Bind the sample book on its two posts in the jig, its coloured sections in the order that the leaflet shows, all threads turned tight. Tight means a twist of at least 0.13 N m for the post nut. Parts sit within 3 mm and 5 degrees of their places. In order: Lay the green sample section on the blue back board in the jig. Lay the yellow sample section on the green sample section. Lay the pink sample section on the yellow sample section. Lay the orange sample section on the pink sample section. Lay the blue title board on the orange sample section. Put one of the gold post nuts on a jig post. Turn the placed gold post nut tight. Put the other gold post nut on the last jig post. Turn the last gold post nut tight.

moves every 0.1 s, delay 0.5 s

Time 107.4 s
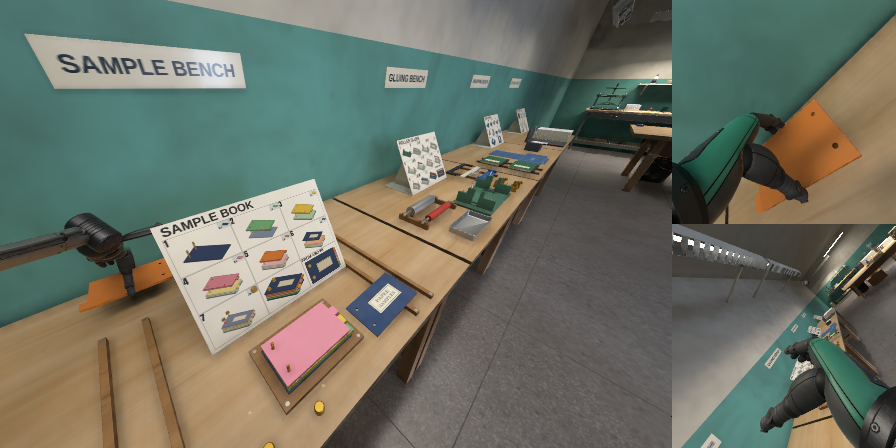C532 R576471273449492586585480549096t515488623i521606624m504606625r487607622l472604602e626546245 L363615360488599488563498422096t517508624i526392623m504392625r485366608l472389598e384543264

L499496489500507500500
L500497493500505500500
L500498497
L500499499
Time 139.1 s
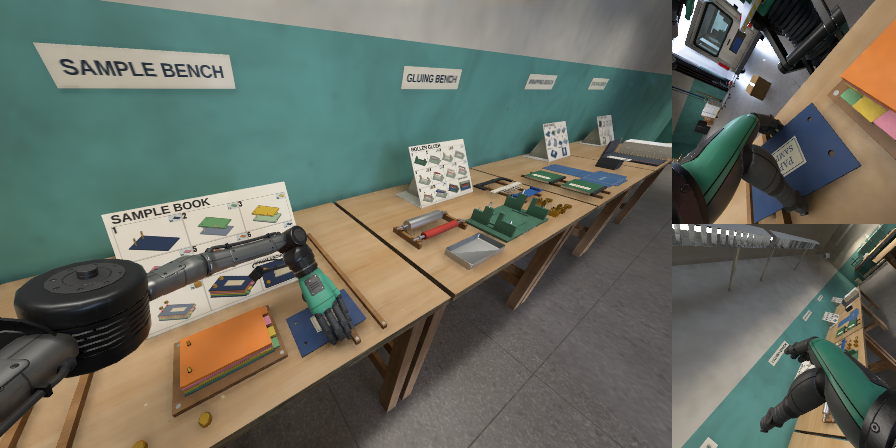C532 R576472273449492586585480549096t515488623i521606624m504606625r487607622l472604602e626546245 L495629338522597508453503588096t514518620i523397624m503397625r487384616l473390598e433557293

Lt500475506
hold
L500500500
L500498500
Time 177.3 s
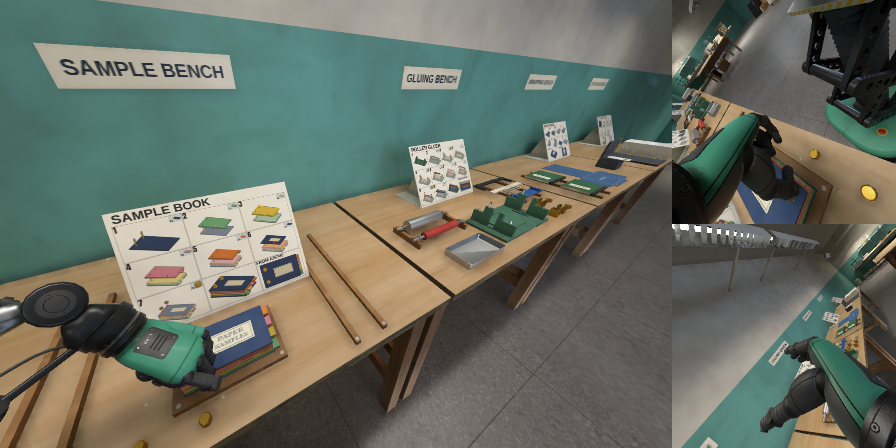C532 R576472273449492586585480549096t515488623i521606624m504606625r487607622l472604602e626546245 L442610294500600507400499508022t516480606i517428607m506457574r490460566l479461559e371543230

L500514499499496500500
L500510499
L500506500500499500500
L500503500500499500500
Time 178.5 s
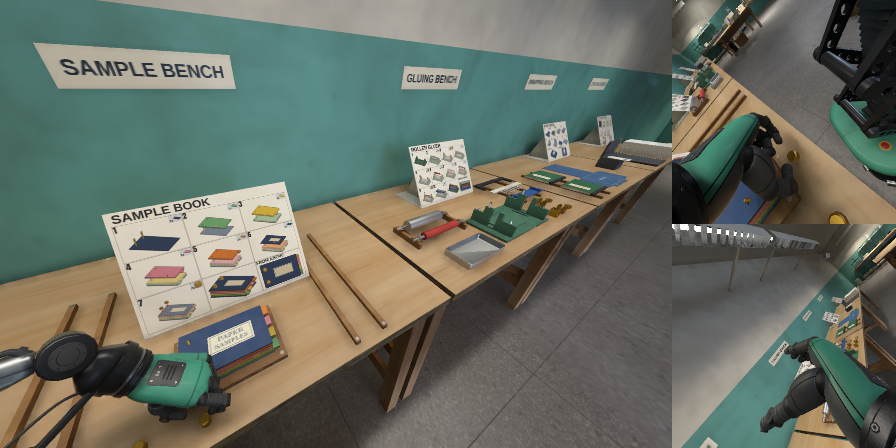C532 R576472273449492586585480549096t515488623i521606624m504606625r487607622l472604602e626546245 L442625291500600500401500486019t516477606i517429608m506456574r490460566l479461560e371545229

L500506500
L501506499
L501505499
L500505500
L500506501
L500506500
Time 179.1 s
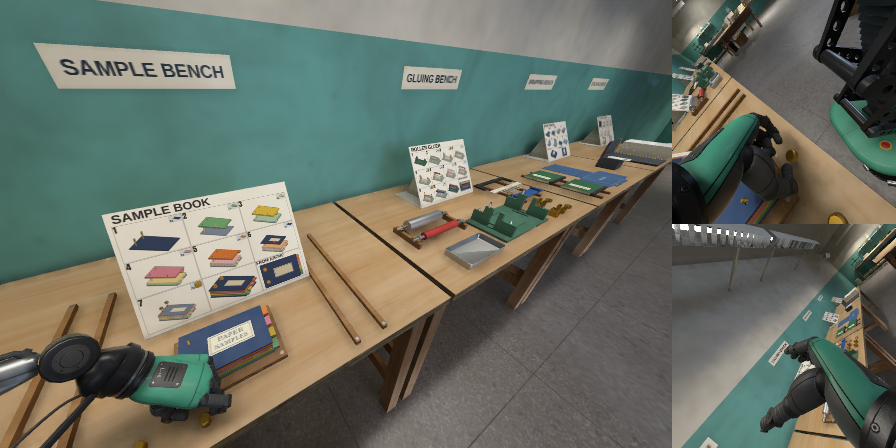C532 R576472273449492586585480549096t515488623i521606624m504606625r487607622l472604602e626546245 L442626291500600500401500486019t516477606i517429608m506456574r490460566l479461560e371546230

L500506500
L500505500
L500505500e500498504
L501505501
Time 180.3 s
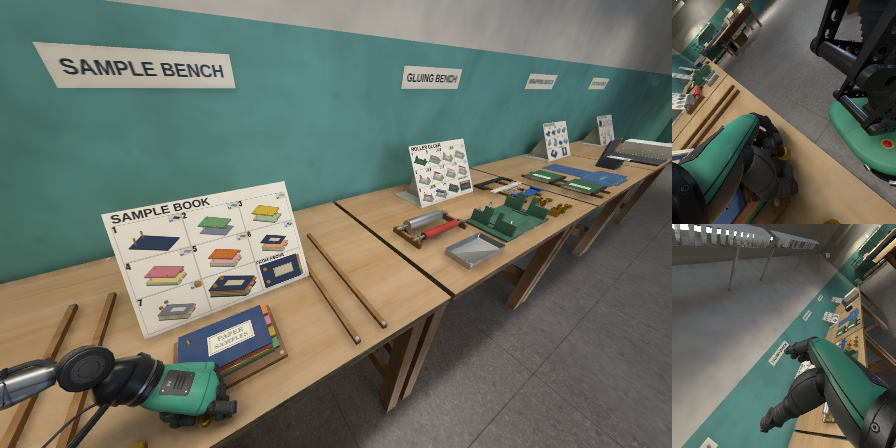C532 R576471273449492586585480549096t515488623i521606624m504606625r487607622l472604602e626546245 L443633291500600500401500487019t516477606i517430607m506456574r490460566l479461560e372546234

hold
L500500501t501495500i501505500
hold
hold
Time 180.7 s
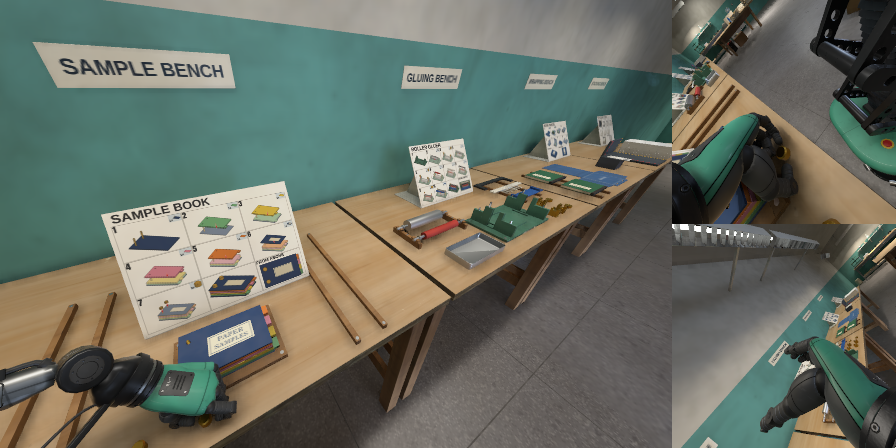C532 R576471273449492586585480549096t515488623i521606624m504606625r487607622l472604602e626546245 L443633291500600501401500486019t516477606i517429607m506456574r490460566l479461560e372546233

Lt500498500i500505500
Li500505500
Lt500498500
Lt500497500i500505500
Lt500496500i500505500
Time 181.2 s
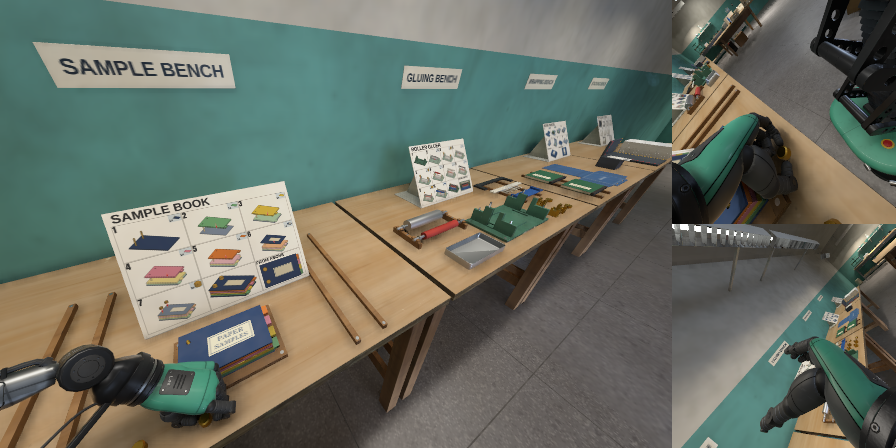C532 R576471273449492586585480549096t515488623i521606624m504606625r487607622l472604602e626546245 L443633291500600500401500487013t517473607i518433608m506456574r490460566l479461560e372546233

Lt500501500i500501500
Lt501498498i501502498m500500499r500500499l500500499
Lt501496497i501504497m500500497r500500497l500500497
Lt501494497i501505497l501500497
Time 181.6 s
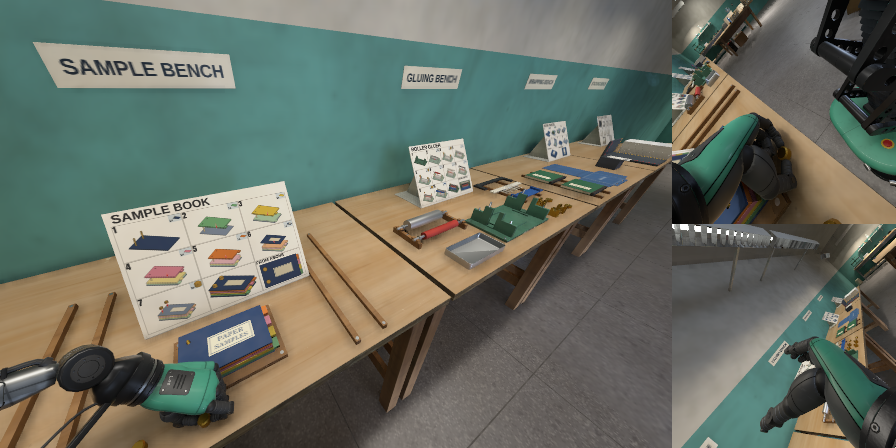C532 R576471273449492586585480549096t515488623i521606624m504606625r487607622l472604602e626546245 L443633291500600500401500486009t517471607i518438608m506456574r490460566l479461560e372546233

Lm500500497r500500497
Lt500495498i501507498m500500497r500500497l501499498
Lm500500497l501500498
Lm500500497r500500497l500500498
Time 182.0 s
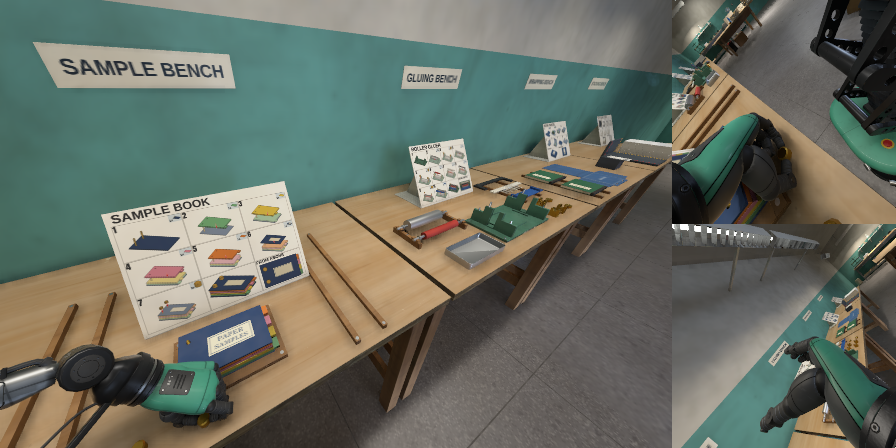C532 R576471273449492586585480549096t515488623i521606624m504606625r487607622l472604602e626546245 L443633291500600500401500486007t517470606i518439607m506456574r490460566l479461559e372546233

Lm500500497r500500497l500500498
L500498500
L500495500i501507497m500500497r500499497l500499498
L500489500
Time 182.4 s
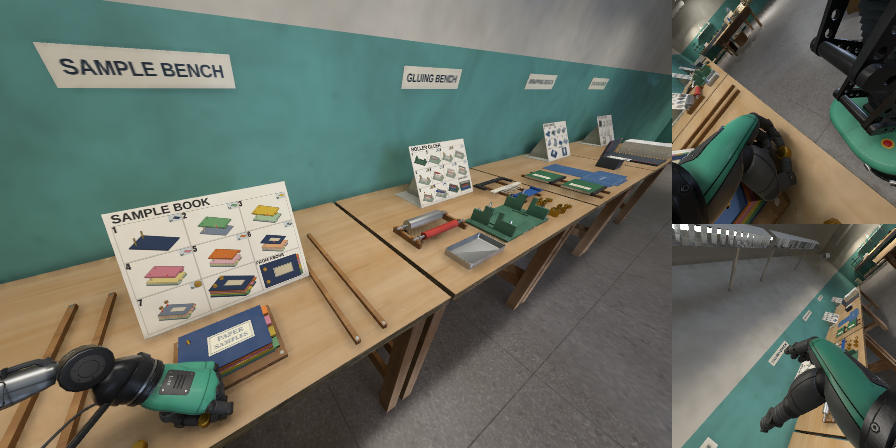C532 R576471273449492586585480549096t515488623i521606624m504606625r487607622l472604602e626546245 L443633291500600501401500486006t518469606i518439608m506456570r490460562l479460556e372546233

L500483500
L500481499m500499498r500499499l500499498
L500484500
L501489500
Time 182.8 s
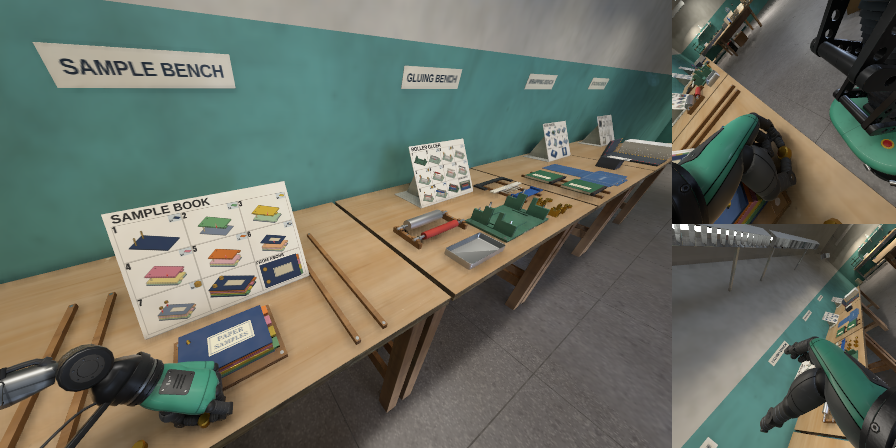C532 R576471273449492586585480549096t515488623i521606624m504606625r487607622l472604602e626546245 L443633291500600500401500486006t518469606i518439608m506456566r490460559l479460554e372546233

L500495500r499499499
hold
L500499500
hold
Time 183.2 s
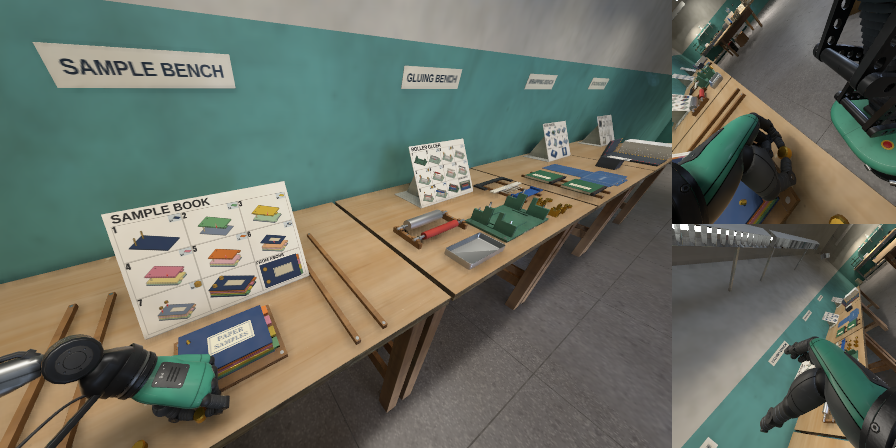C532 R576471273449492586585480549096t515488623i521606624m504606625r487607622l472604602e626546245 L443626291500600501401500486006t518469606i518439608m506456564r490459557l478459551e371545230

L499497501500499500500
L497491504
L495484508500498500500
L492477512499497500500
L487476518499494500500
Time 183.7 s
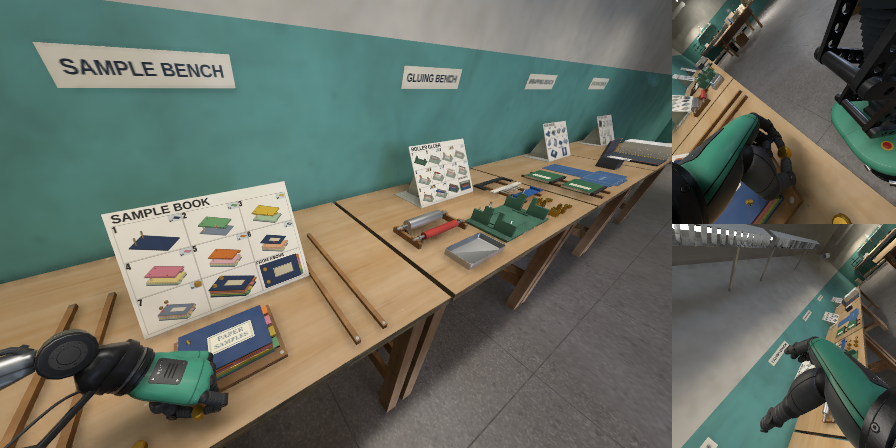C532 R576471273449492586585480549096t515488623i521606624m504606625r487607622l472604602e626546245 L443624291500600501401500486006t518469606i518439608m506455563r490458556l478458551e371545229

L480479528500491500500
L475485535500490500500
L473492539500489500500
L474498536500489500500
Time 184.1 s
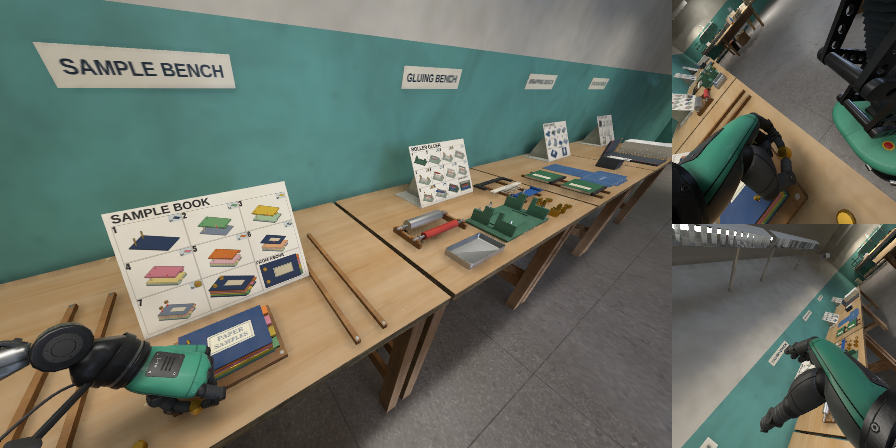C532 R576471273449492586585480549096t515488623i521606624m504606625r487607622l472604602e626546245 L442621293500600501401500485006t518469606i518439608m506455563r490458556l478458551e371544228

L478501530500490500500
L483503523500493500500
L489504517500495500500
L493504511e501497507
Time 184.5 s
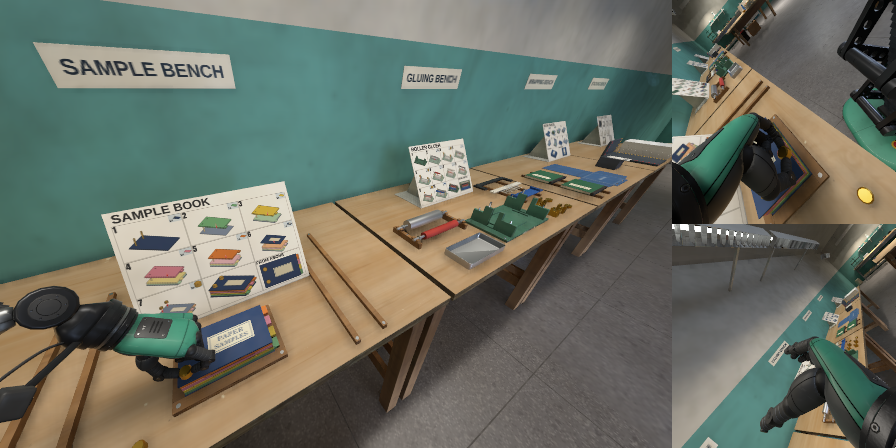C532 R576471273449492586585480549096t515488623i521606624m504606625r487607622l472604602e626546245 L434612304500600500404500474006t518469606i518439608m506455563r490458556l478458551e371543230

L496503507501498501500
L497502504
hold
hold
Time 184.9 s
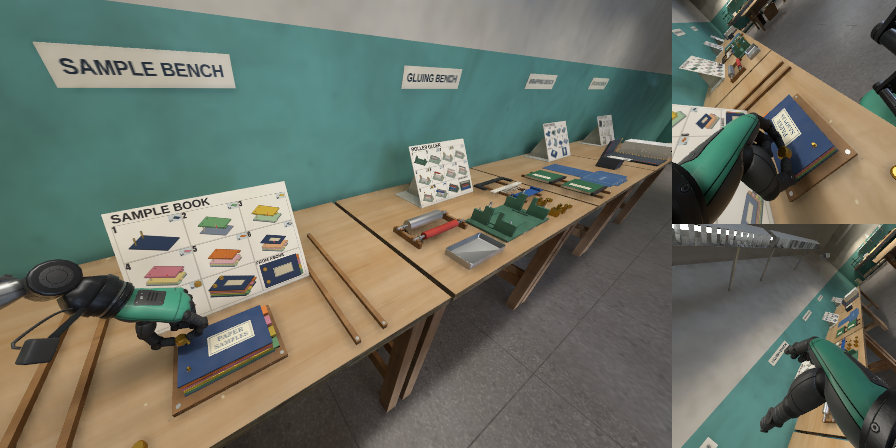C532 R576471273449492586585480549096t515488623i521606624m504606625r487607622l472604602e626546245 L425612317500600499408500461006t518469606i518439608m506455563r490458556l478458551e372543235

L500500500
hold
hold
hold
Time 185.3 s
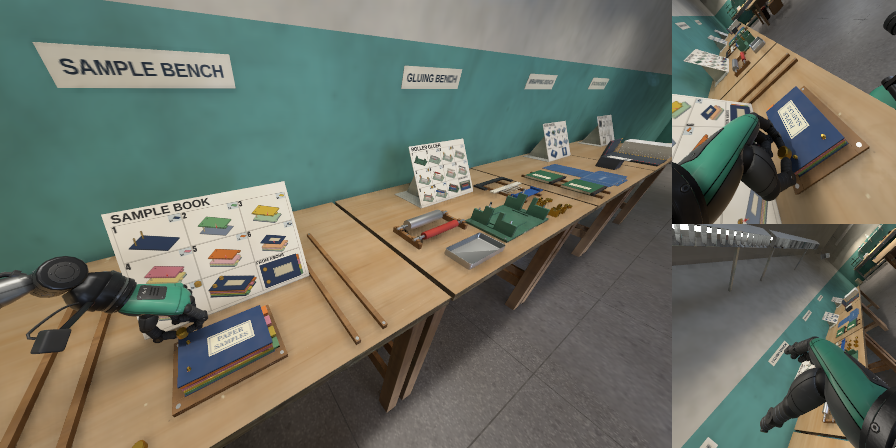C532 R576471273449492586585480549096t515488623i521606624m504606625r487607622l472604602e626546245 L423614320500600500409500458006t518469606i518439608m506455563r490458556l478458551e372542238

L500500500
L500503500t499496498i502508496r500499499
L501505500
L501506500500500499500
L500506499
L500506499
L500506500
L501505500500501500500
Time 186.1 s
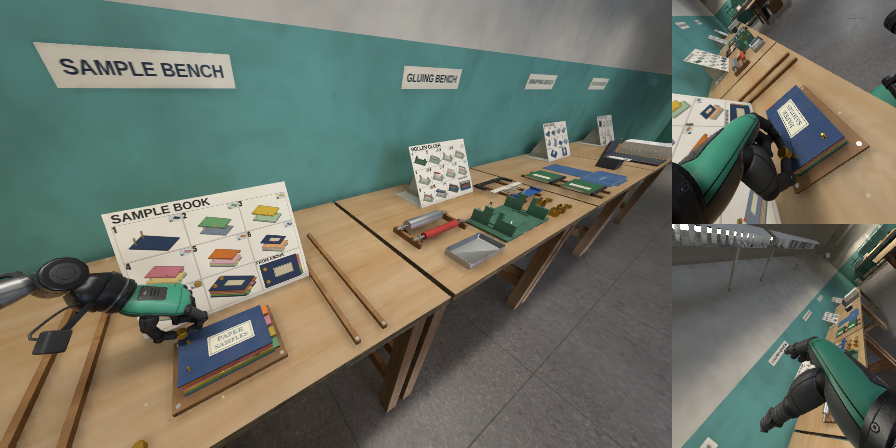C532 R576471273449492586585480549096t515488623i521606624m504606625r487607622l472604602e626546245 L423615321500600500409500458006t518469606i518439608m506455563r490458556l478458551e372543238

L500505500
L500503500500500500500
L500502500
L501501500
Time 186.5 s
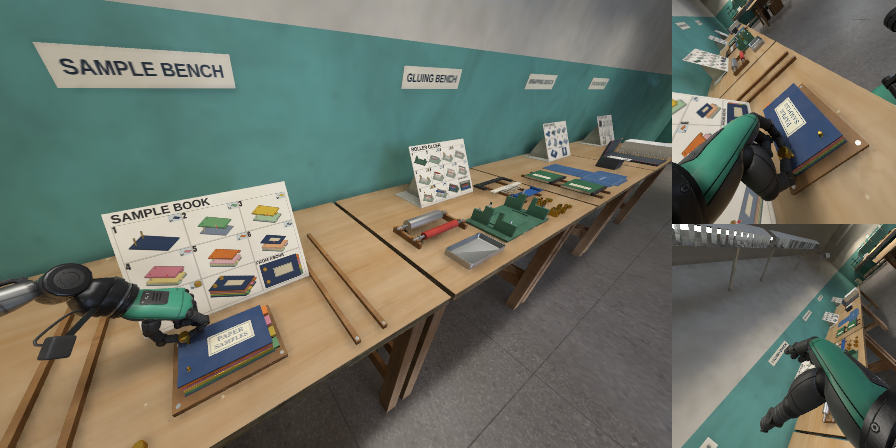C532 R576471273449492586585480549096t515488623i521606624m504606625r487607622l472604602e626546245 L423617320501600500409500458006t517469607i519439608m506455563r490457556l478458550e373543238

L500502500
hold
L500501500
L500502500
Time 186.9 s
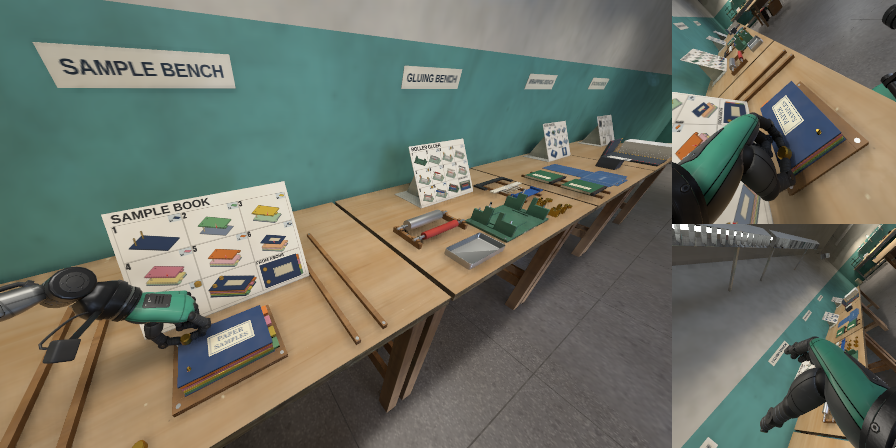C532 R576471273449492586585480549096t515488623i521606624m504606625r487607622l472604602e626546245 L423619320501600500409500458006t517469607i519439608m506455563r490457556l478458550e373544239

L500502500
L500503500
L500500500
hold
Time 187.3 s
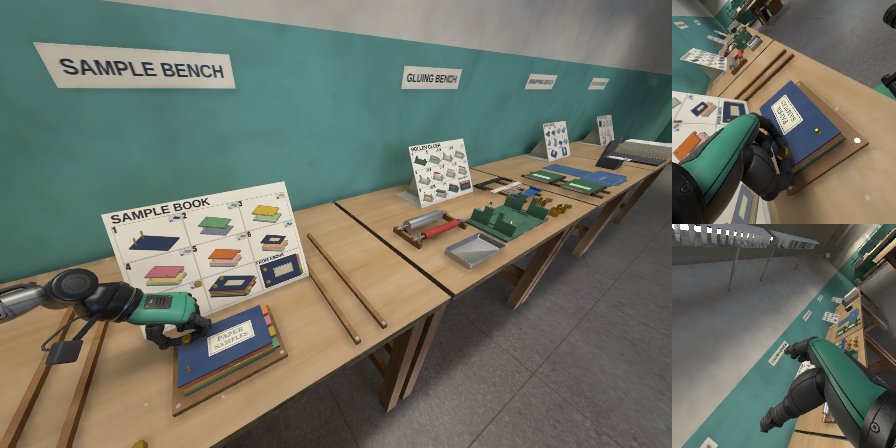C532 R576471273449492586585480549096t515488623i521606624m504606625r487607622l472604602e626546245 L423620320501600500409500458006t517469607i519439608m506455563r490457556l478458550e373544239

hold
hold
hold
hold
Lt501496498i501502498m500500501r500500501l500500501
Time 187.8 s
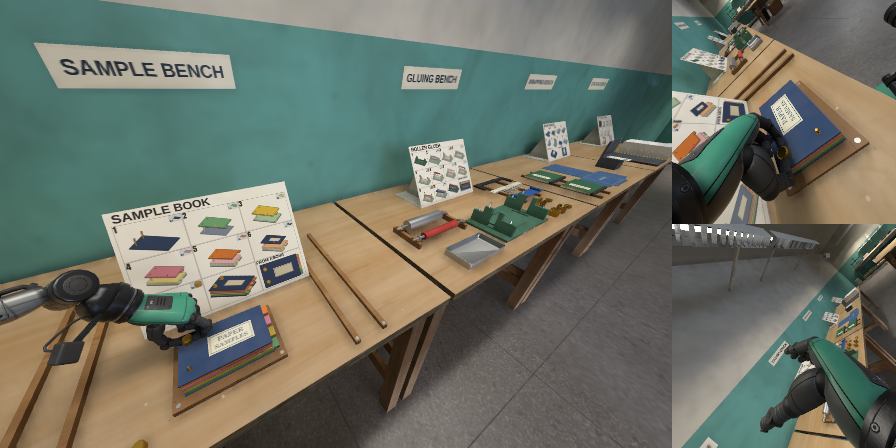C532 R576471273449492586585480549096t515488623i521606624m504606625r487607622l472604602e626546245 L423621321501600500409501458006t517469607i519439608m506455563r490457556l478458550e373544240

Lt500502500i500496500m500500502r500501502l500501502
Lt500503500i500495500m500500503
Lm500500503r500501502l501501502
Lt501501500i499498500r500500502
Lm500500502r500500502l501500502
Li499501500
Lt501497499i500504499m500500502r500500501
Lt501493498i501509498r500500501l500500501
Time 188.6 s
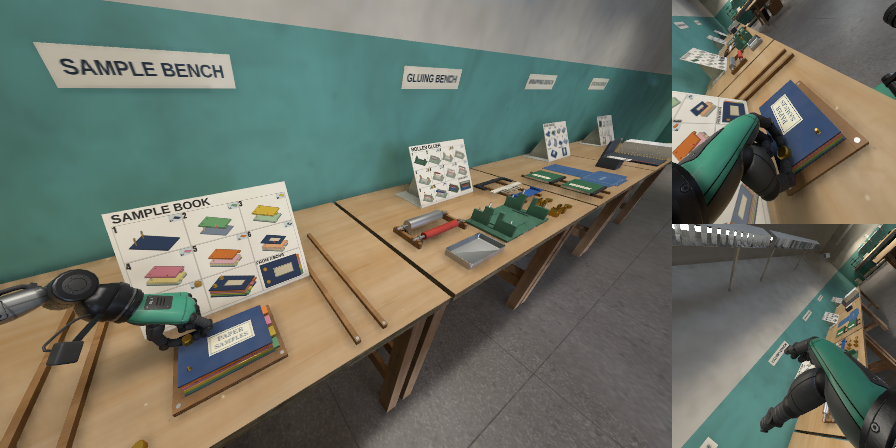C532 R576471273449492586585480549096t515488623i521606624m504606625r487607622l472604602e626546245 L423621320501600500409501458009t517470606i519436608m506455565r490458557l478459552e373544239

Lt500490497i501511497
L500499500t498491498
Li501508497
Li502508497m500500501
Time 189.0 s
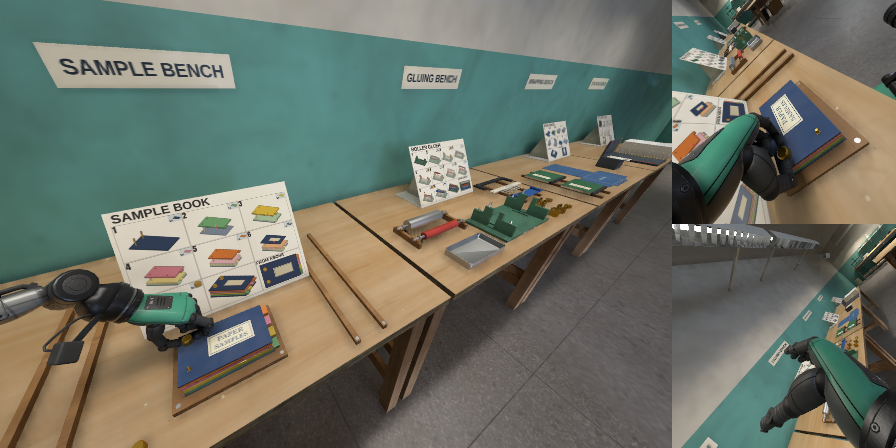C532 R576471273449492586585480549096t515488623i521606624m504606625r487607622l472604602e626546245 L424621320501600500409500458011t518471606i518435608m506455568r490458560l479460554e373544240

Lt498491496i503509496r500500501
Lt497491496i504509496
Lt497490496
Lt498490496i502510496
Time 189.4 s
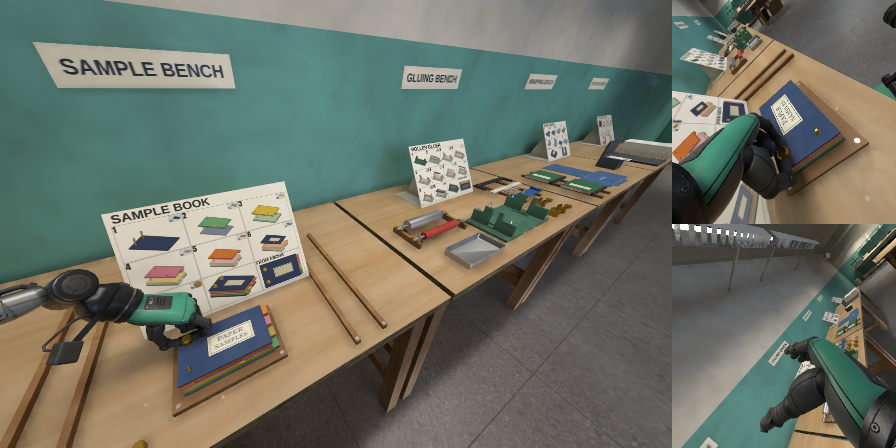C532 R576471273449492586585480549096t515488623i521606624m504606625r487607622l472604602e626546245 L423620320501600500409500458006t517469607i518439608m506455569r490458561l478460555e373544240

Lt499489496i501510496
Ll501500501
Lt497499499i502502499
Lt496502499i503498499
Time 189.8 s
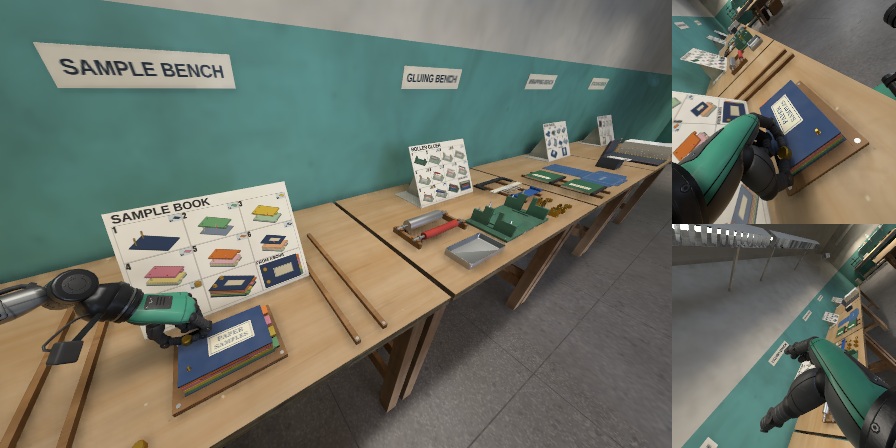C532 R576471273449492586585480549096t515488623i521606624m504606625r487607622l472604602e626546245 L424620320501600500409501458005t514468607i522439608m506455570r490458561l478460555e373544239

hold
Lt501503500i500496500
Lt506503500i494495500
Lt510503500i490495500
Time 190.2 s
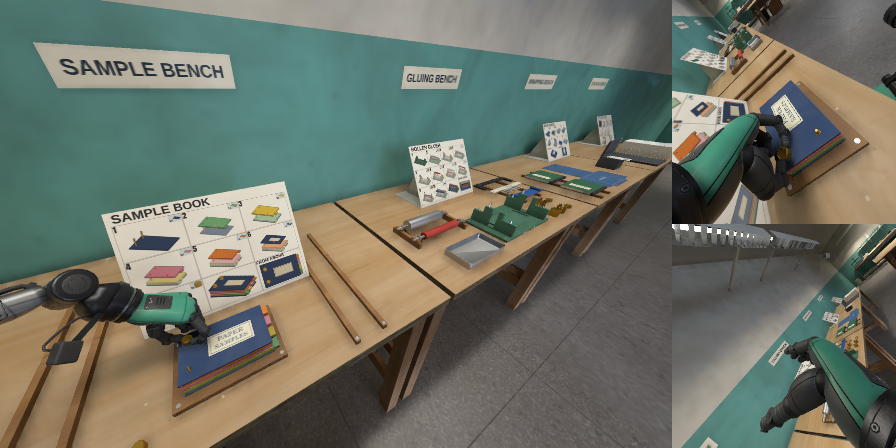C532 R576471273449492586585480549096t515488623i521606624m504606625r487607622l472604602e626546245 L423620320501600500409500458002t509466607i527441608m506455570r490458562l479460555e373544239

Lt510502500i490497500
L500500500t507499500i494502500
Lt503495499i498507499
Lt501491498i500511498
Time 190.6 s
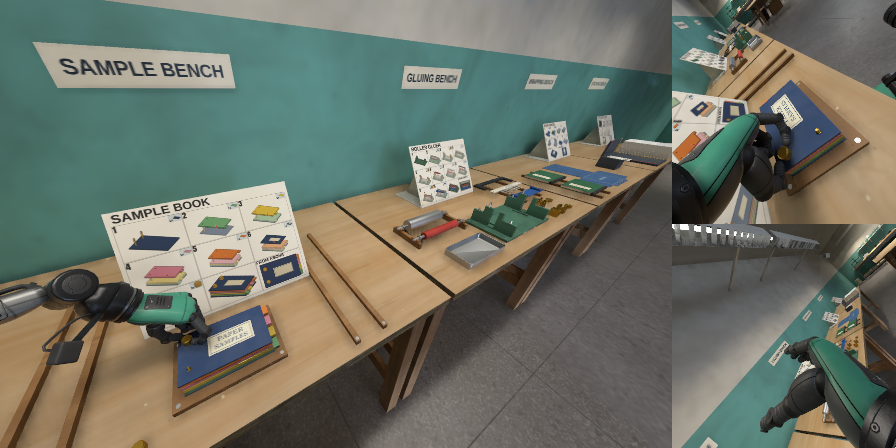C532 R576471273449492586585480549096t515488623i521606624m504606625r487607622l472604602e626546245 L423620320501600500409500458007t507469606i529438608m506455570r490458562l479460556e373544239

Lt499491498i501510497
hold
Lt498492497i502508496
Li503508496
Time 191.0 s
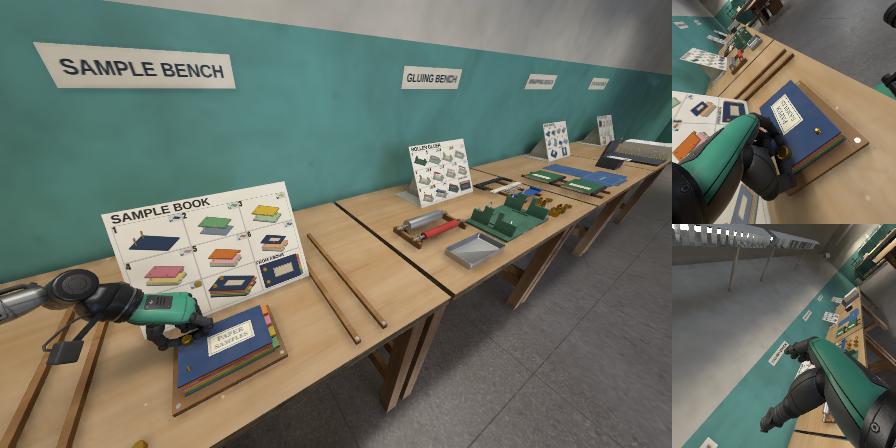C532 R576471273449492586585480549096t515488623i521606624m504606625r487607622l472604602e626546245 L423620321501600500409500458010t518470606i518436608m506455570r490458562l479460556e373544239

Lt498491496i504509496
Lt498491496
Lt498490497i502509496
Lt499490497i501510496
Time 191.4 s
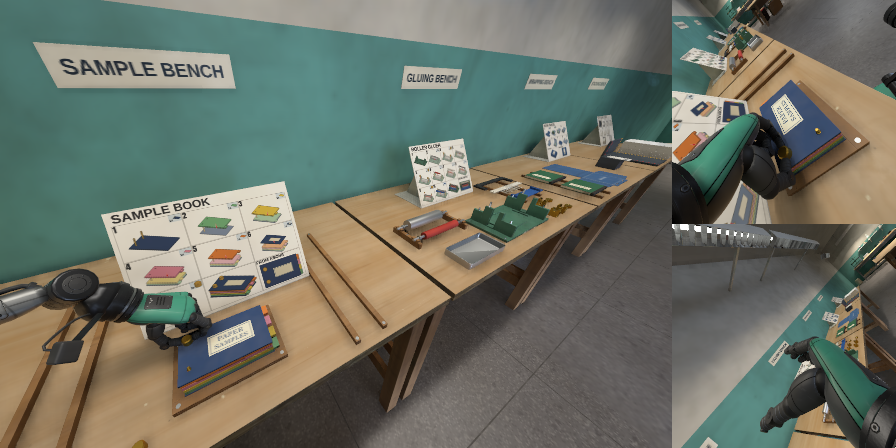C532 R576471273449492586585480549096t515488623i521606624m504606625r487607622l472604602e626546245 L423620321501600500409500458006t517468607i518439608m506455570r490458562l479460556e373544240

Lt500490497
Lt498498500i502502500
Lt497501499i502499499
Lt496503499i503497499
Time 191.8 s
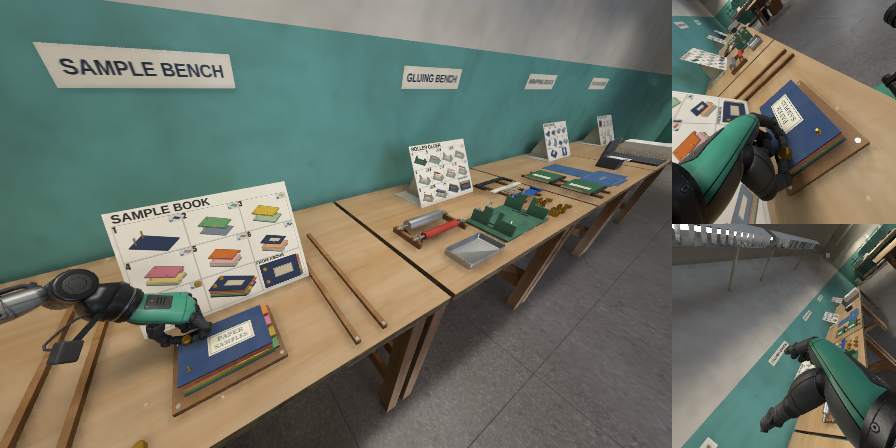C532 R576471273449492586585480549096t515488623i521606624m504606625r487607622l472604602e626546245 L423620321501600500409501458005t512467607i523440608m506455570r490458562l479460556e373544239

Lt499503499i501497499
Lt504503500i497496500
Lt509503500i492496500
Lt511503500i490496500
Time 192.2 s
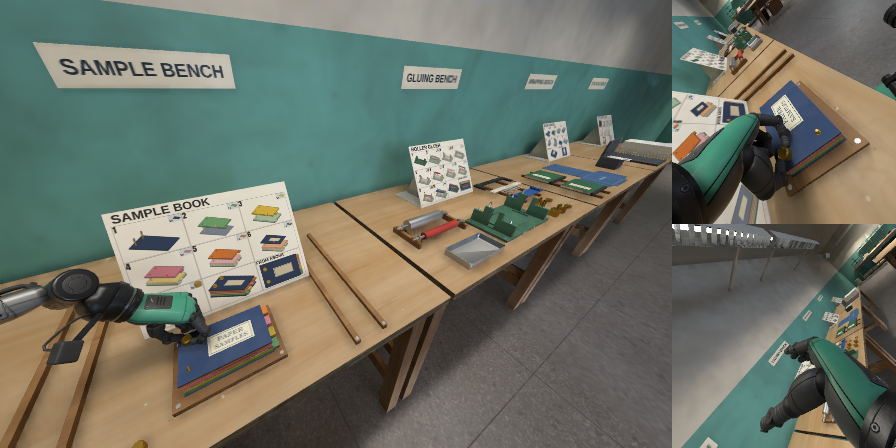C532 R576471273449492586585480549096t515488623i521606624m504606625r487607622l472604602e626546245 L423620320501600500409500458002t508466607i527441609m506455570r490458562l479460556e373544240

Lt508501500i492499500
Lt504497499i496504499
Lt502493499i500509498
Lt501490498i501511497
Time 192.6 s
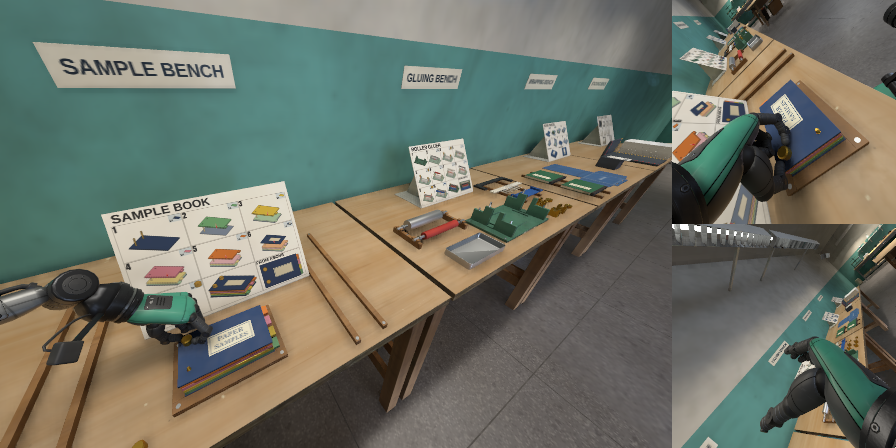C532 R576471273449492586585480549096t515488623i521606624m504606625r487607622l472604602e626546245 L423621320501600500409500458007t508469606i527437608m506455570r490458562l479460556e373544239

Lt499492498
Li502508497
Lt498492497
Lt497491496i503509496
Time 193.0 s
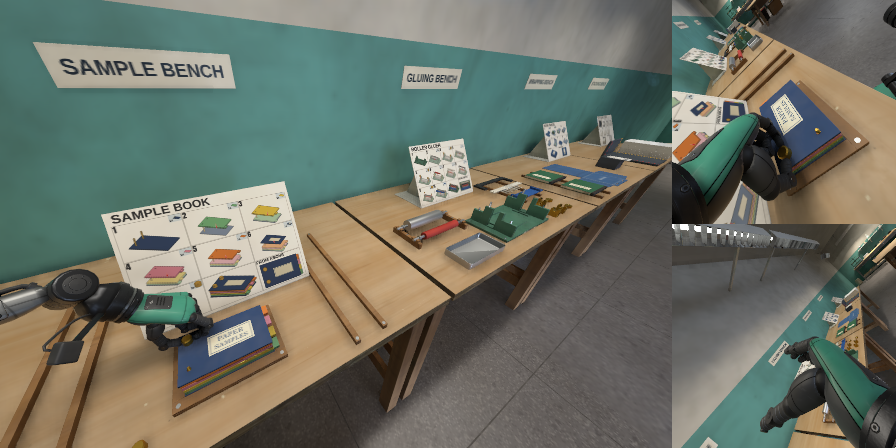C532 R576471273449492586585480549096t515488623i521606624m504606625r487607622l472604602e626546245 L423620320501600500409500458008t518470606i518437607m506455570r490458562l479460556e373544239

Li503509496
Lt498490496i503510496
Lt498490497i502510496
Lt499489497
Li499509496
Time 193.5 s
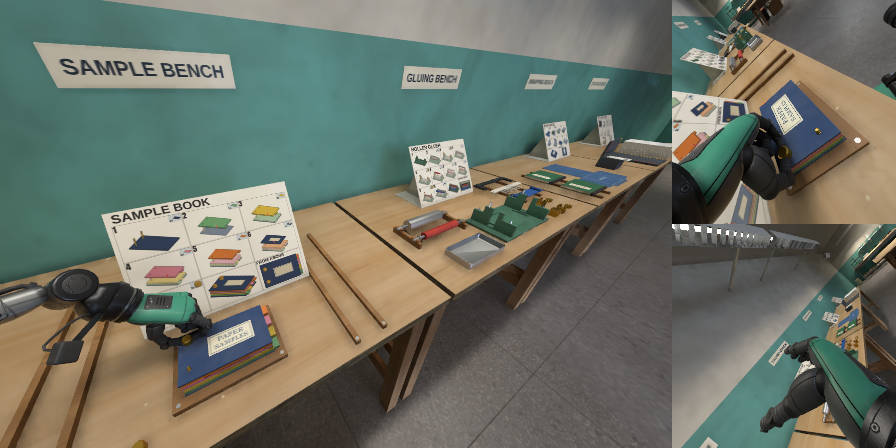C532 R576471273449492586585480549096t515488623i521606624m504606625r487607622l472604602e626546245 L423620321501600500409501458006t516468607i519439608m506455570r490458562l479460556e373544240

Lt498500500i502501500
Lt497503499i504498499
hold
Lt502503500i499496500
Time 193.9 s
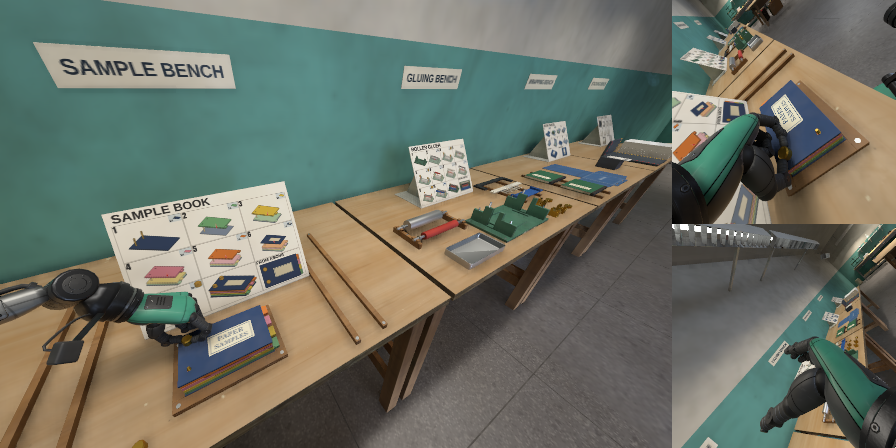C532 R576471273449492586585480549096t515488623i521606624m504606625r487607622l472604602e626546245 L423620321501600500409501458004t511467607i525440608m506455570r490458562l479460556e373544239

Lt507503500i493495500
Lt511503500i490496500
Lt510502500i491498500
Lt506499499i495502499
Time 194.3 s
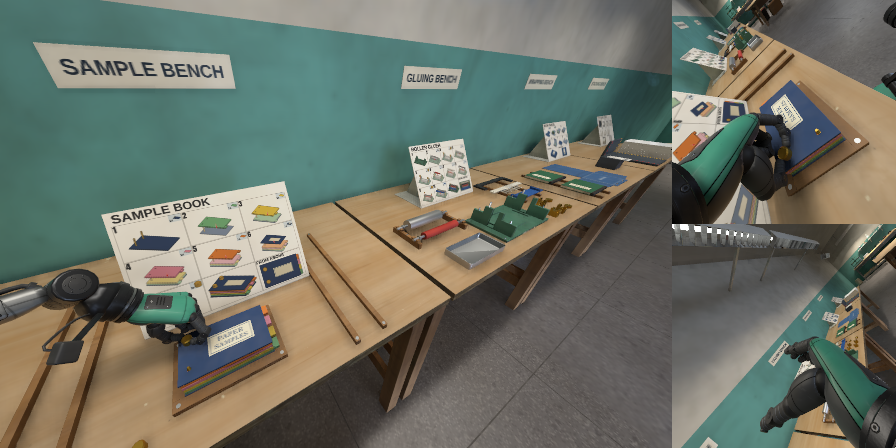C532 R576471273449492586585480549096t515488623i521606624m504606625r487607622l472604602e626546245 L423620321501600500409500458003t507466607i528441608m506455570r490458562l479460556e373544240

Lt502494498i498507498
Lt500491497i500511497
Lt499491498
Lt499492498i502508497
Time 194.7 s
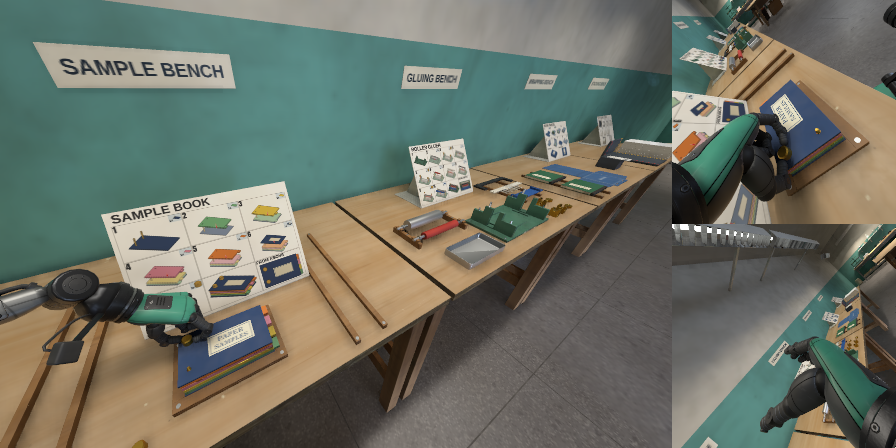C532 R576471273449492586585480549096t515488623i521606624m504606625r487607622l472604602e626546245 L423620321501600500409500458009t513470606i523435608m506455570r490458562l479460556e373544240

Lt498492498
Lt498491497i503508497
Lt497491497i503509497
Lt497490496i503509496
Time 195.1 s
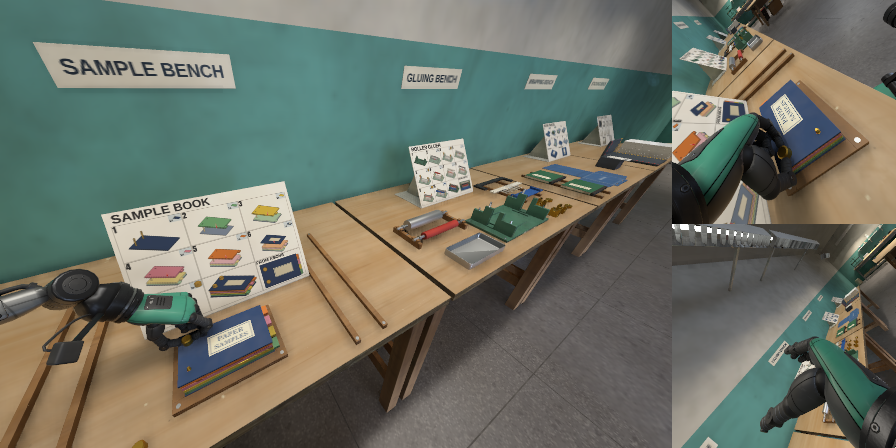C532 R576471273449492586585480549096t515488623i521606624m504606625r487607622l472604602e626546245 L423621320501600500409501458007t518469606i518439607m506455570r490458562l479460556e373544240

Li502510496
Lt499490496i501510496
Lt500490496
Lt498498500i502502500
